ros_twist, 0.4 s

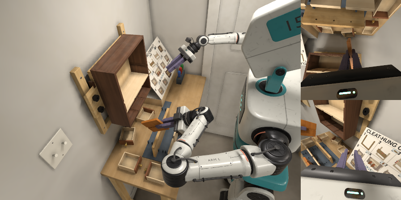R 567 -305 307, 65 54 -53, 64 -77 0, 26. L 502 91 246, 85 3 -53, -14 98 -17, 12. Base. Camera 239 642 1040, 33 -63 -70, -93 -36 -11

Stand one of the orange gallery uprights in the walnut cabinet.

right_twist: {linear: {x: 0.000, y: 0.000, z: 0.000}, angular: {x: 0.00, y: 0.00, z: 0.00}}
right_gripper: {position: 0.026}
left_twist: {linear: {x: 0.066, y: -0.088, z: 0.054}, angular: {x: 0.34, y: -0.84, z: -0.15}}
left_gripper: {position: 0.000}
cmd_vel: {linear: {x: 0.000, y: 0.000}, angular: {z: 0.000}}
